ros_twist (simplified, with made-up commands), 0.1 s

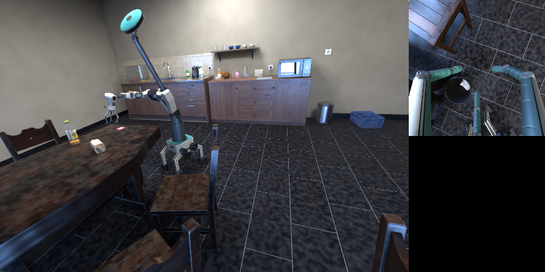R 601 -458 733, 26 -14 -96, -94 -25 -22, 82, tips 0 -48 199, 41 24 199, -41 24 199. Base. Camera 1259 1804 1375, -62 -67 -41, -70 71 -9

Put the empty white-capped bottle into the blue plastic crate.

twist: {linear: {x: 0.053, y: 0.015, z: 0.204}, angular: {x: -0.01, y: -0.04, z: 0.06}}
gripper: {position: 0.083}
thumb: {thumb_x: 0.000, thumb_y: 0.000, thumb_z: 0.000}
index: {index_x: 0.000, index_y: 0.000, index_z: 0.000}
middle: {middle_x: 0.000, middle_y: 0.000, middle_z: 0.000}
cmd_vel: {linear: {x: 0.000, y: 0.000}, angular: {z: 0.00}}
